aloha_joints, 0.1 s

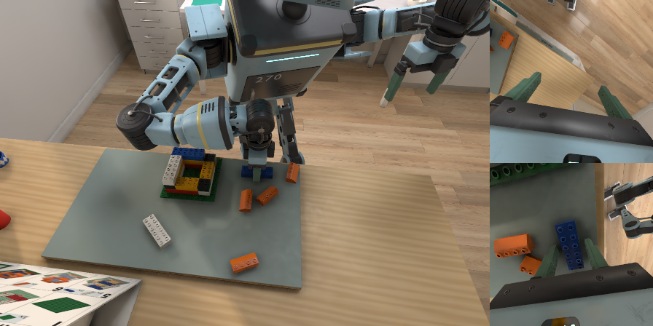R joints 106 45 -76 126 83 -99 7, 413 -174 39, 0 0 -100, -95 31 0, 50. L joints 150 44 -86 106 117 -106 66, 448 206 280, 0 0 -100, 0 100 0, 110. Torso joints 334. Base. Camera 889 -331 683, -61 15 -77, 24 97 0
[2.622, 0.767, -1.509, 1.843, 2.035, -1.850, 1.154, 1.00, 1.857, 0.789, -1.322, 2.196, 1.446, -1.721, 0.122, 0.46, 0.334, 0.000, 0.000, 0.000]

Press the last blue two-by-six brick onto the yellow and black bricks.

[2.622, 0.767, -1.509, 1.843, 2.035, -1.850, 1.154, 1.00, 1.853, 0.789, -1.325, 2.196, 1.441, -1.718, 0.122, 0.46, 0.334, 0.000, 0.000, 0.000]
